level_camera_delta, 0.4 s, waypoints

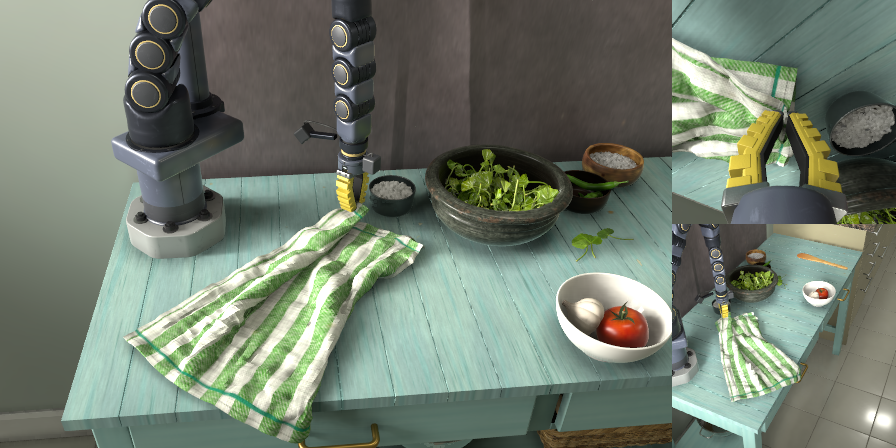R 28 605 914, 0 100 1, 58 -1 81, 0. Camera 669, 0 58 81, 100 0 0

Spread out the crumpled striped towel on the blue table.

R507501493500508500500
